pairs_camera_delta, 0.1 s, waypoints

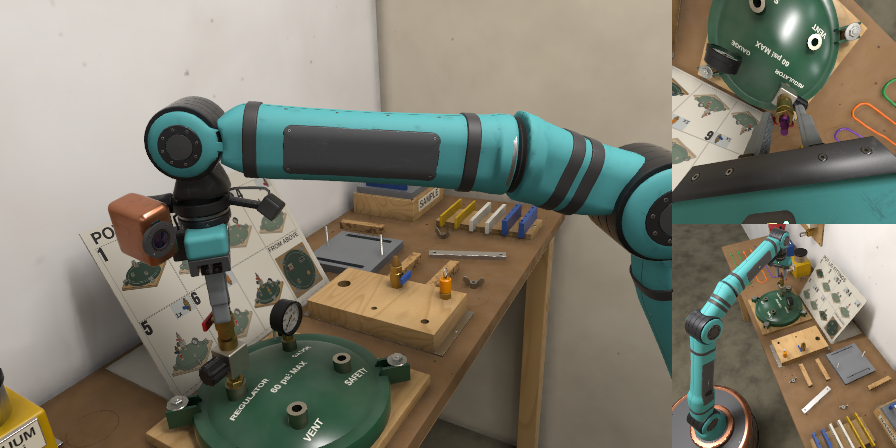R -150 106 698, 8 92 38, 20 36 -91, 33. Camera 1429, -8 -92 -37

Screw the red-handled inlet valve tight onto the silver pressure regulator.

position x=+0 y=+1 z=+1 rotation rx=-1.7 ry=-19.2 rz=-7.9
